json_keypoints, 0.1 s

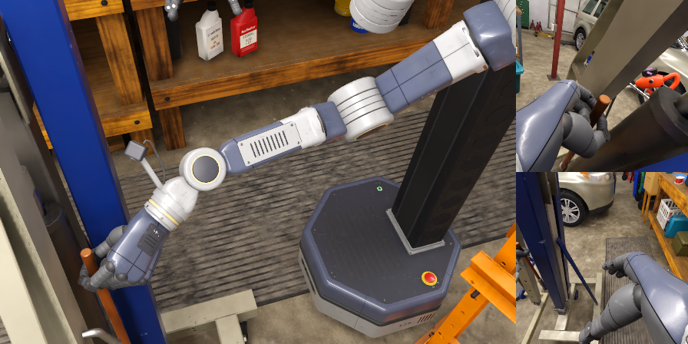R 511 -78 1151, 12 63 -76, 97 -25 -5, 96, tips 15 -12 123, 21 106 124, 4 106 125, -13 107 122, -28 104 102. L 795 299 992, 84 -11 -53, -24 -96 -17, 0, tips 18 -44 107, 19 -53 109, 6 -45 61, -10 -43 56, -22 -42 51. Camera 639 697 1658, -18 -60 -78, -96 28 0
{"right": {"points": [496.3, -153.4, 1243.1, 455.1, -63.2, 1154.1, 567.3, -91.9, 1148.6], "thumb": [14.9, -12.0, 123.1], "index": [21.1, 105.6, 124.2], "middle": [3.9, 106.3, 125.3], "ring": [-12.6, 106.7, 121.6], "little": [-28.2, 104.3, 102.2]}, "left": {"points": [694.9, 312.0, 1056.2, 793.0, 289.0, 990.4, 797.8, 308.1, 993.8], "thumb": [18.3, -44.4, 107.2], "index": [18.9, -52.9, 109.3], "middle": [6.3, -45.5, 61.4], "ring": [-10.3, -43.1, 56.0], "little": [-21.9, -41.6, 50.7]}}

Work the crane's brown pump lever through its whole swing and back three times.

{"right": {"points": [496.5, -154.5, 1243.0, 455.3, -64.1, 1154.1, 567.5, -92.7, 1148.5]}, "left": {"points": [691.1, 311.0, 1054.8, 790.0, 286.8, 990.5, 794.9, 305.9, 993.9], "thumb": [21.4, -63.3, 93.2], "index": [22.9, -35.3, 95.5], "middle": [6.3, -44.7, 62.8], "ring": [-10.7, -42.8, 55.8], "little": [-21.5, -41.5, 50.6]}}
